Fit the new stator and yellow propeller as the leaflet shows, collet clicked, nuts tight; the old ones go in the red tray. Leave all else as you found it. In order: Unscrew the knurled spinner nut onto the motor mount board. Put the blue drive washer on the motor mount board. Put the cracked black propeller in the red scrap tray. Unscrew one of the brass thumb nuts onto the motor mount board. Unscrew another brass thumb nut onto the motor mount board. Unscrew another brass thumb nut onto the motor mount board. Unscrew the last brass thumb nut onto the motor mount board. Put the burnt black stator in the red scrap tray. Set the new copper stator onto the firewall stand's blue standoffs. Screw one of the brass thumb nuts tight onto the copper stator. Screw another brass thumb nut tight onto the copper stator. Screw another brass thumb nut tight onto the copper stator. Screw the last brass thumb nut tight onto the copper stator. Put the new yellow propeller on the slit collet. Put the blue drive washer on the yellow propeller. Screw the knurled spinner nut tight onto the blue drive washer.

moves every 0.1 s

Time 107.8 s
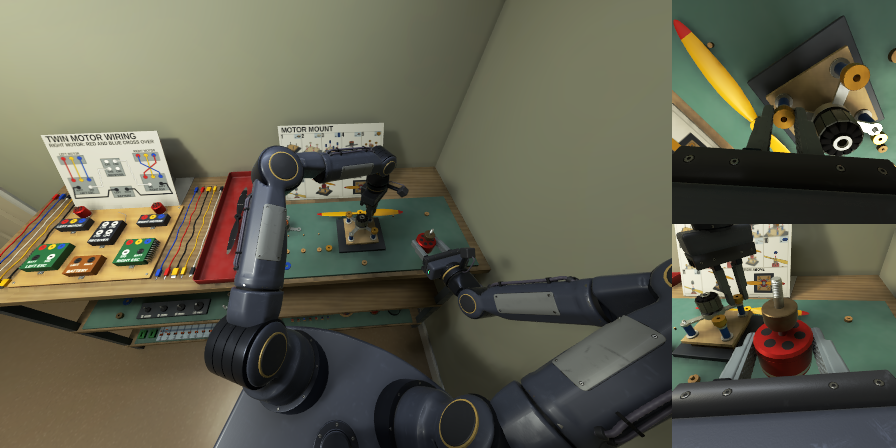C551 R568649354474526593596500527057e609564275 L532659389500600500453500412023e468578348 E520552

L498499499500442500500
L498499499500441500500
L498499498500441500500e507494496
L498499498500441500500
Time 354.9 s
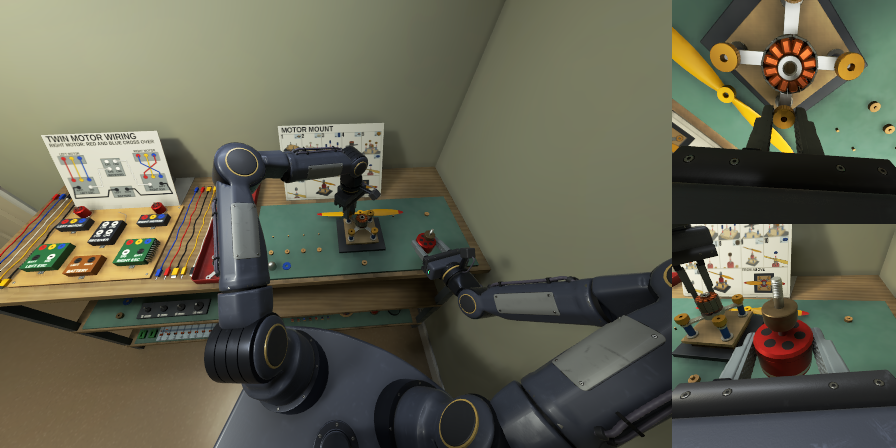C551 R568649354474526593596500527057e609564275 L512659388500600500425500434023e448577347 E520552

L499500499500559500500
L499500499500559500500e494513505
L499500499501558500500
L499500499501545500500
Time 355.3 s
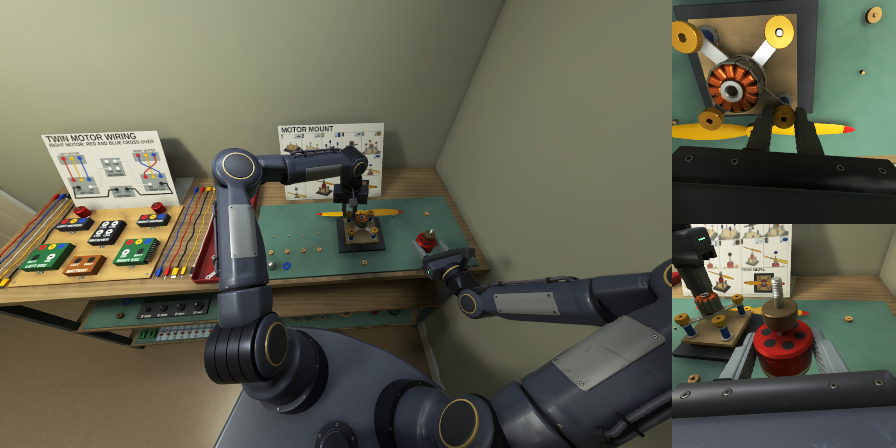C551 R568649354474526593596500527057e609564275 L512659388500600500402500518023e446581349 E520552

L499500499500521500500
L499500499500506500500
hold
hold
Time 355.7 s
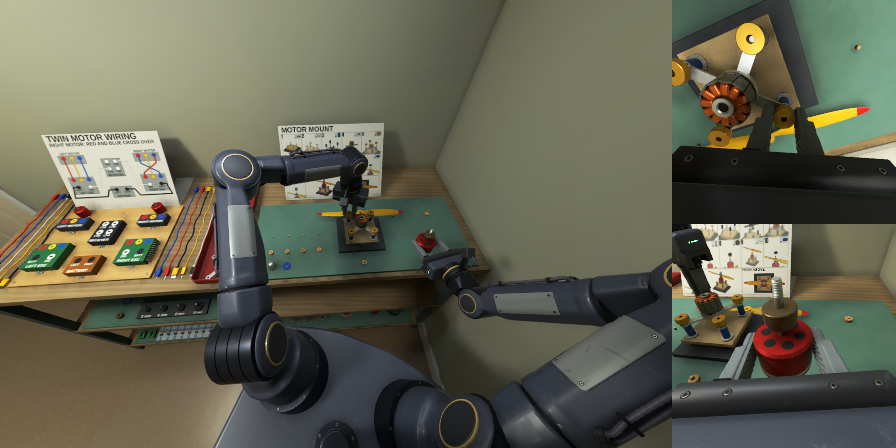C551 R568649354474526593596500527057e609564275 L511659388500600500407500537023e445582349 E520552

L499500499500499500510
L499500499500499500508
L499500499500500500500
hold
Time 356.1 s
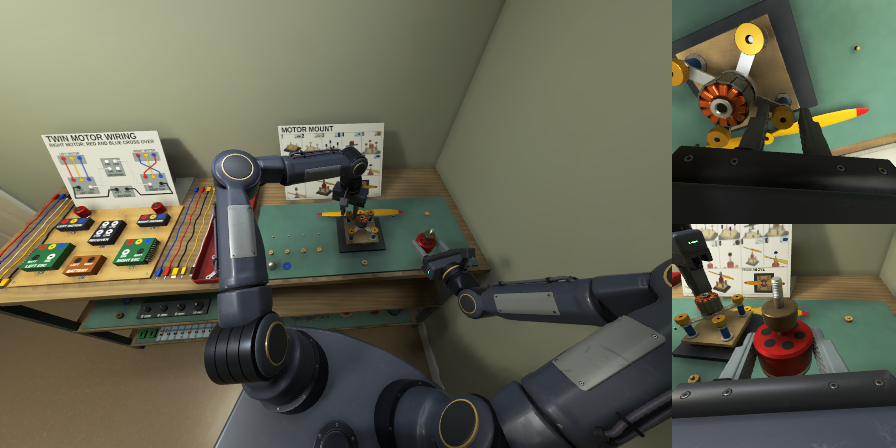C551 R568649354474526593596500527057e609564275 L511659388500600500407500536032e445582349 E520552

L500499499500487500500e501501501
L500499499500463500500
L500499499500447500500
L500498499500441500500e506491496
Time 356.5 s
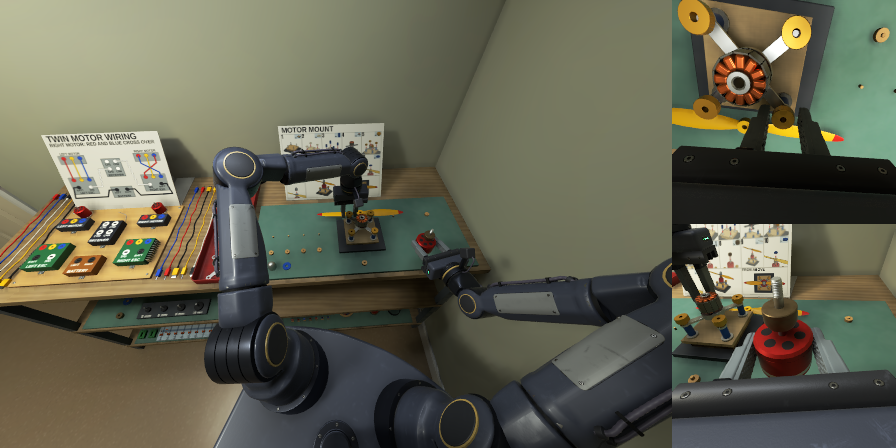C551 R568649354474526593596500527057e609564275 L511659388500600500403500478031e447580348 E520552

L500498499500442500500
L499499499500441500500
L500499498500440500500
L500499499500442500500e507492497
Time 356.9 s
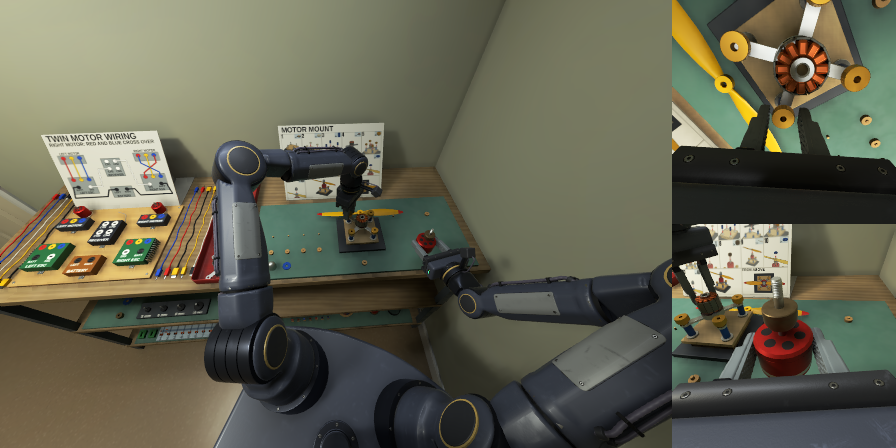C551 R568649354474526593596500527057e609564275 L511659388500600500447500415031e450575346 E520552

L500499499500442500500
L499500499500442500500
L499499499500442500500
L500499499500441500500e508493496
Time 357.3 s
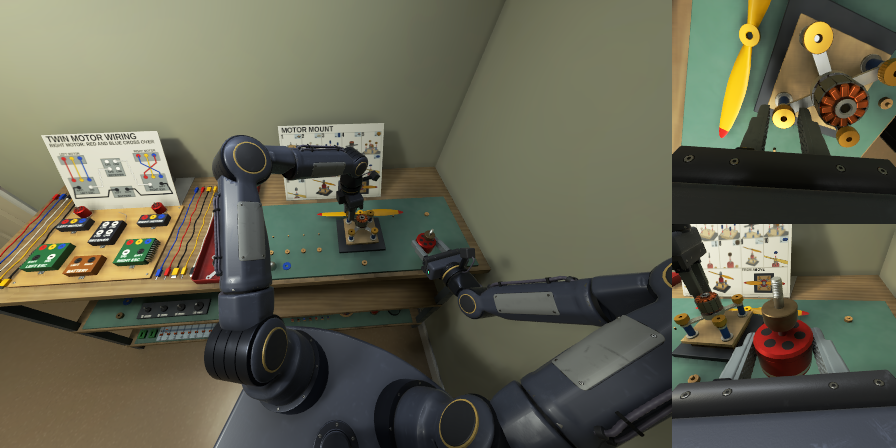C551 R568649354474526593596500527057e609564275 L511659388500600500544500410031e453570344 E520552

L500499499500442500500
L499499499500442500500
L499499499500442500500
L499499499500442500500
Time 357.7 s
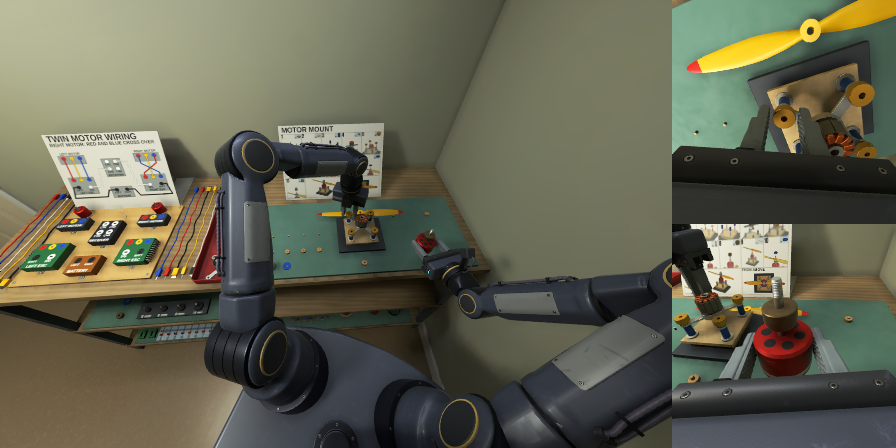C551 R568649354474526593596500527057e609564275 L511659388500600500598500478031e458566342 E520552

L499499499500442500500e510494495
L500499499500442500500
L500499499500442500500
L500499499501442500500
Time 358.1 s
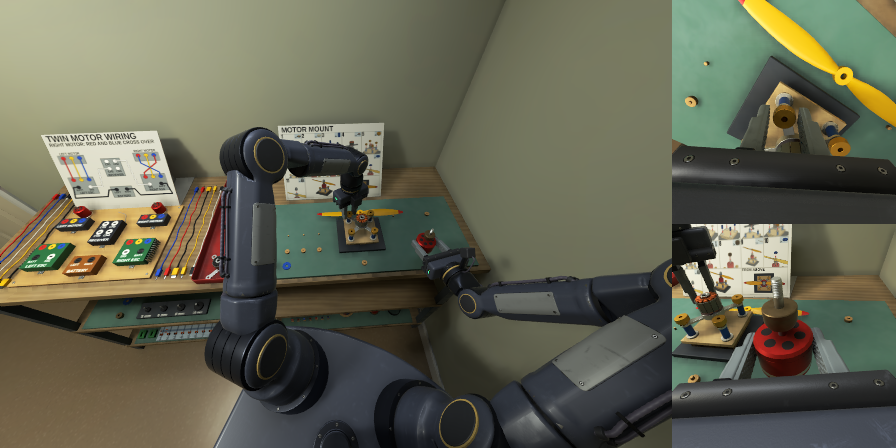C551 R568649354474526593596500527057e609564275 L511659388500600500585500553031e463563339 E520552

L499499499500441500500e511495495
L499499499500441500500
L499500499500442500500
L500499499500441500500
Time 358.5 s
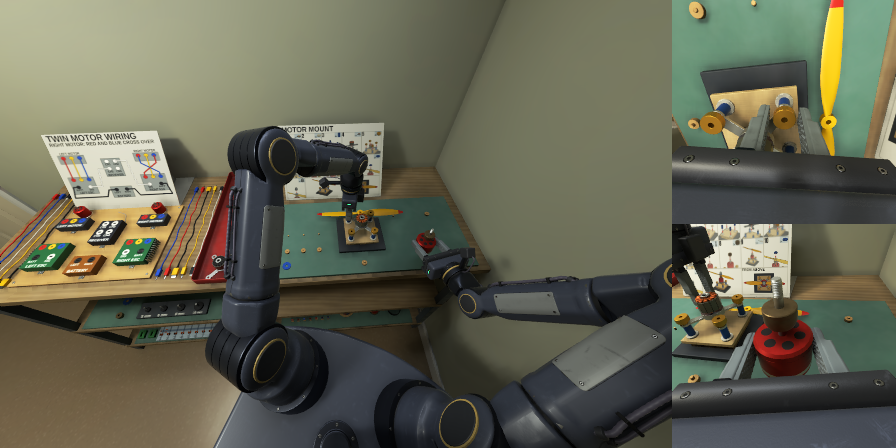C551 R568649354474526593596500527057e609564275 L511659388500600500501500600031e468560336 E520552

L499499499501454500469
L500499499501478500500
hold
hold
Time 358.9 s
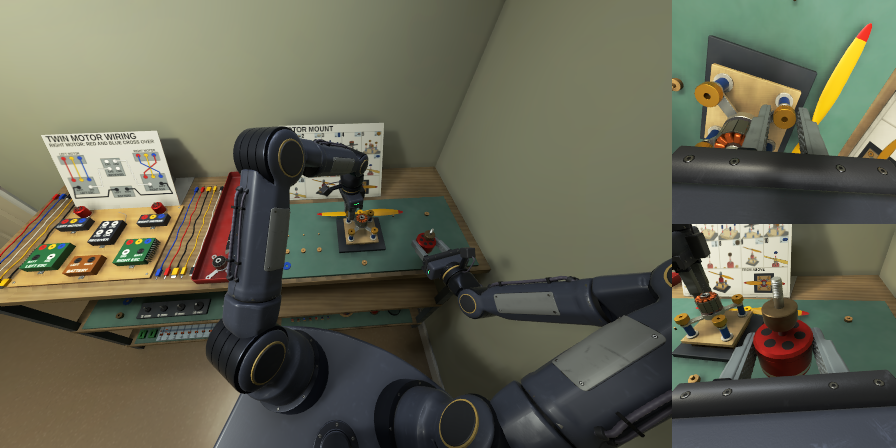C551 R568649354474526593596500527057e609564275 L511659388500600500471500596024e472558334 E520552

L499500499500500500500
hold
L499500499500513500500
L499500499500537500500e488506507
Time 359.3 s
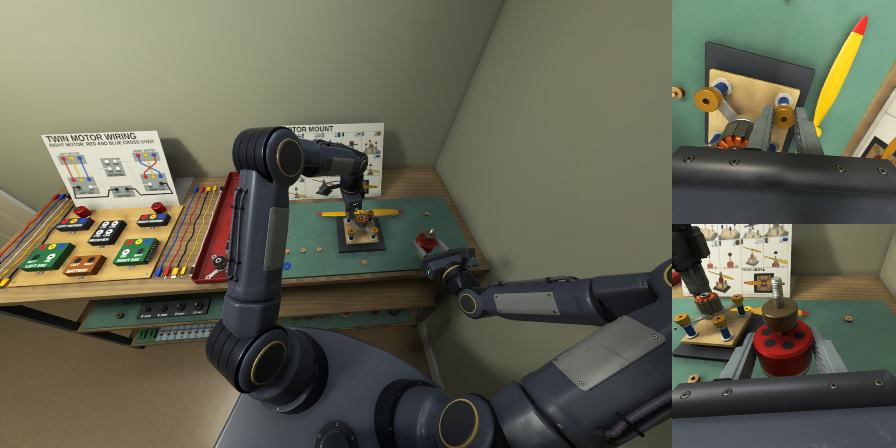C551 R568649354474526593596500527057e609564275 L511659388500600500486500599023e471559334 E520552

L499500499500554500500
L499500498500558500500
L499500498500559500500
L499500498500558500500
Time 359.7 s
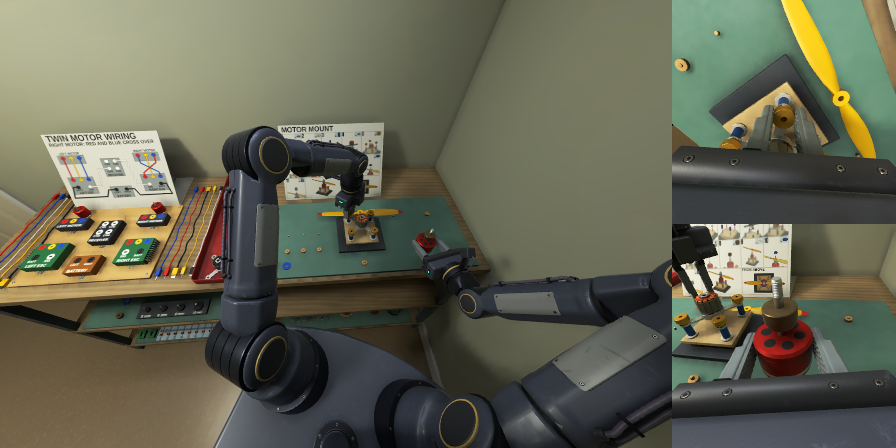C552 R568648354474526593596500527057e609563274 L511659388500600500567500574023e465561337 E520552

L499500498500559500500e486510510
L499500498500559500500
L499500498500559500500
L499500498500560500500
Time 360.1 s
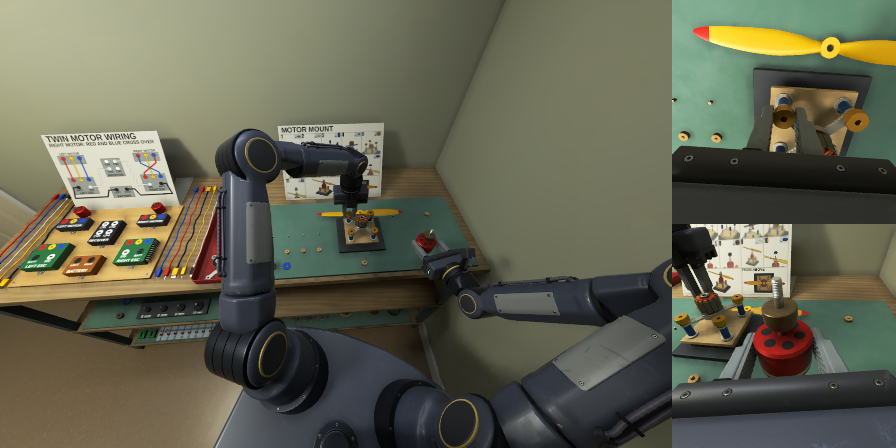C552 R568649354474526593596500527057e609564275 L511659388500600500600500492023e459565340 E520552

L499500498500559501500
L499500498500558501500e490512508
L499500498500560501500
L499500498500558500500
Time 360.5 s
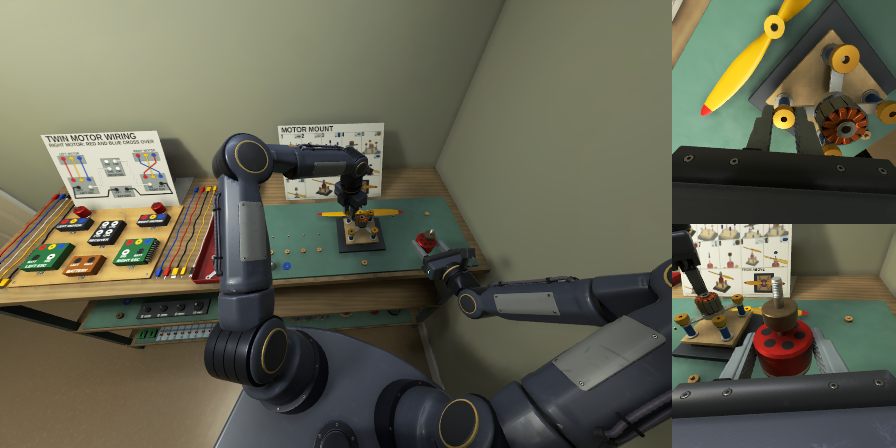C552 R568649354474526593596500527057e609564274 L512659388500600500566500425023e454569343 E520552

L499500498500559501500
L499500498500558501500e491513507
L499500498500558500500
L499500498500560500500
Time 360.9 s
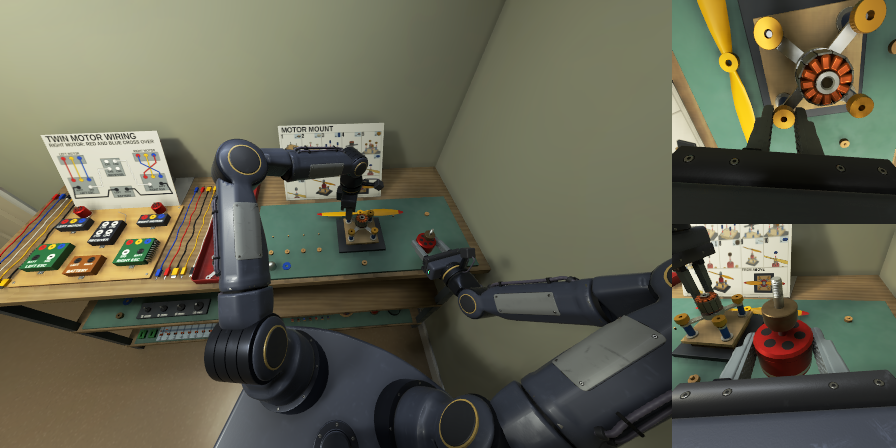C552 R568649354474526593596500527057e609564274 L512659388500600500482500402023e450573345 E520552

L499500498500559500500
L499500499500559501500e493514506
L499500499500559501500
L499500499500558500500
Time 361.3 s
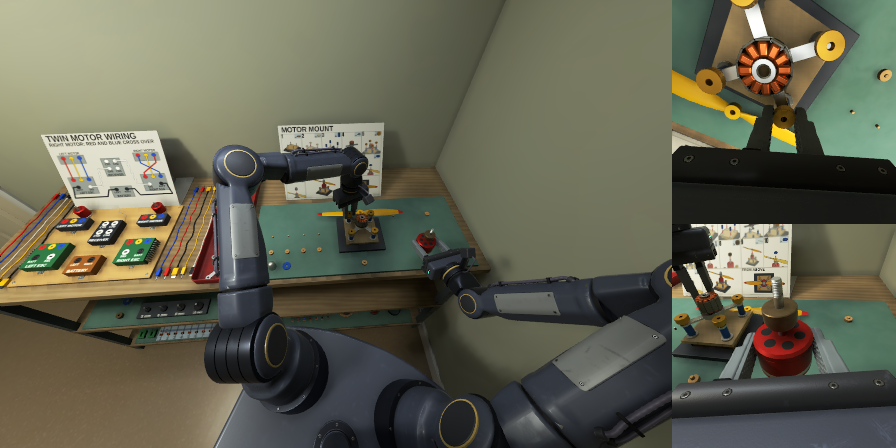C551 R568648354474526593596500527057e609563275 L512659388500600500407500463023e447578348 E520552

L499500499500558500500
L499500499500559500500e494513505
L499500499500546500500
L499500499500520500500
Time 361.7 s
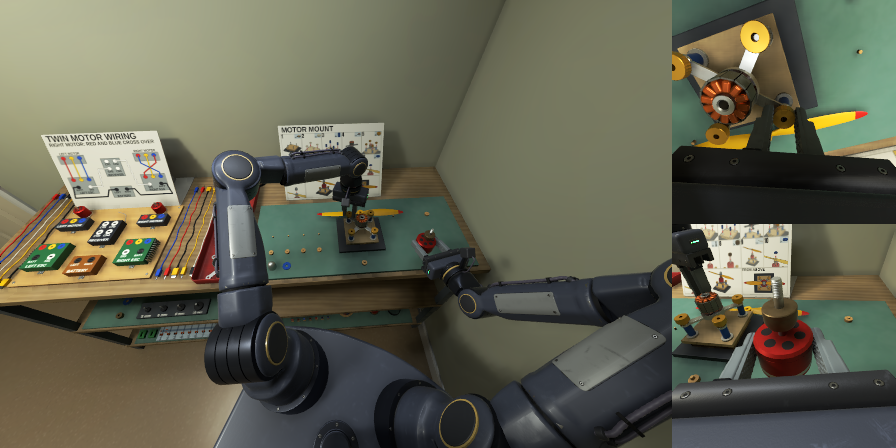C551 R568649354474526593596500527057e609564275 L512659388500600500406500535023e445582349 E520552

hold
hold
L499500499500500500510
L499500499500500500509
hold
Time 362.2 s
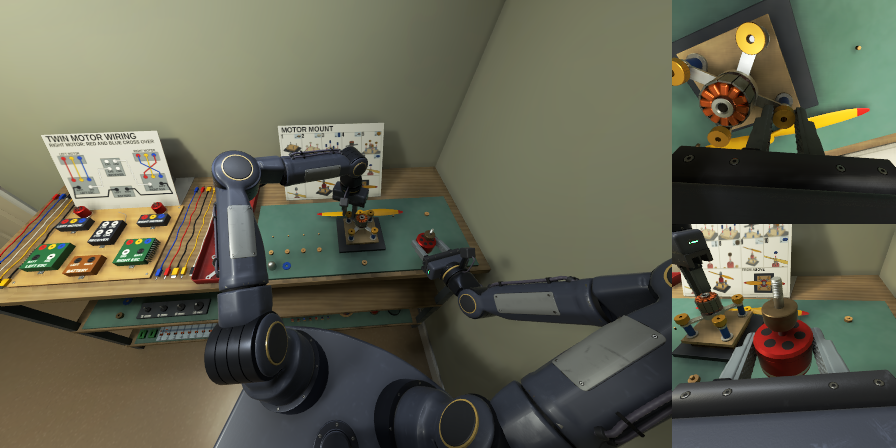C551 R568649354474526593596500527057e609564275 L511659388500600500407500536023e445583349 E520552

hold
L500499499500496500500
L500499498500475500500
L500498499500453500500e505493498
